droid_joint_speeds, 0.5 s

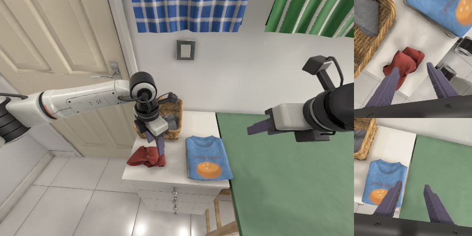R joints 92 72 -73 143 -103 91 70, 401 -255 1042, 50 0 -87, 0 -100 0, 51. L joints 81 27 -84 102 -97 93 25, 433 83 912, 0 0 -100, -76 -65 0, 64. Torso joints 372. Base. Head 0 45. Camera 151 0 1344, 71 0 -71, 0 -100 0

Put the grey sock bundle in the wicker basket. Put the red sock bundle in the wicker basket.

[0.00, 0.00, 0.00, 0.00, 0.00, 0.00, 0.00, 0.60, -0.04, 0.08, -0.05, -0.01, -0.04, -0.07, -0.53, 0.33, 0.000, 0.000, 0.000, 0.000, 0.00, 0.00]
